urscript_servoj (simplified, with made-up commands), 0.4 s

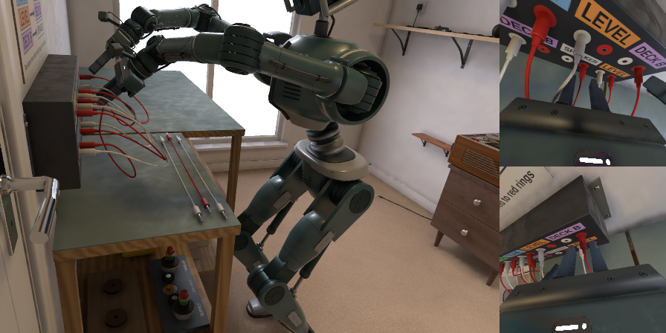R joints 119 50 -114 96 -98 45 -119, 625 -224 235, 71 22 -67, 0 -95 -31, 26. L joints 104 -1 -105 74 -117 57 -84, 612 -117 178, 71 -22 -67, -1 -95 31, 26. Torso joints 315. Base. Camera 647 913 448, -40 -82 -41, -91 39 11
right: servoj([2.0723, 0.8739, -1.9901, 1.6768, -1.7101, 0.7842, -2.0854])
right: rq_move(194)
left: servoj([1.8223, -0.0173, -1.8278, 1.2854, -2.0477, 0.9911, -1.4622])
left: rq_move(194)
set_torso([0.315])
set_base([0.000, 0.000, 0.0000])

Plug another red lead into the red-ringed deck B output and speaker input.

right: servoj([2.1892, 0.9945, -1.9863, 1.8995, -1.7574, 0.9296, -1.9576])
right: rq_move(201)
left: servoj([1.9929, 0.1154, -1.7709, 1.6450, -1.9681, 1.1884, -1.2936])
left: rq_move(208)
set_torso([0.316])
